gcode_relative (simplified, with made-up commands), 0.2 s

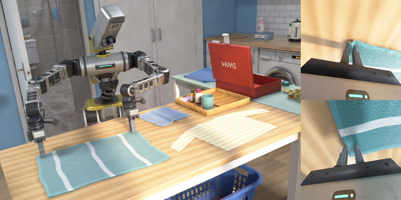R 608 -381 15, 9 2 -100, 98 18 9, 21. L 529 53 15, 8 1 -100, 98 17 8, 11. Base. Camera 1960 -198 650, -92 23 -32, 26 96 -7

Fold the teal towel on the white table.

T1 G91 G1 X-1.2 Y-1.0 Z0.5 A-0.2 B0.3 C0.0 S11.0
T2 G91 G1 X-1.5 Y-0.8 Z-0.6 A0.0 B-0.3 C0.0 S5.7
